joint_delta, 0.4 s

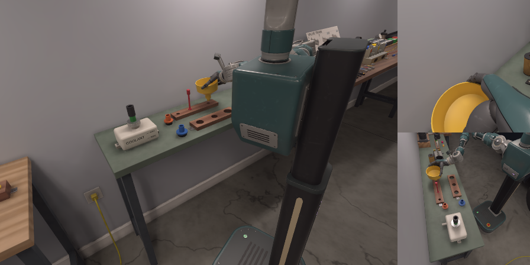R joints 39 86 -56 127 12 -67 157, 530 -371 962, 78 21 -59, 26 -96 1, 96, tips 15 -18 120, 21 115 118, 4 113 123, -13 111 119, -28 103 103. Torso joints 658. Base. Camera -144 574 1389, 53 -66 -54, -80 -59 -6

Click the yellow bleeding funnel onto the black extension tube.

R534489534540557463449500t497509502i499494502m500489502r501493502l500504497 B500500500
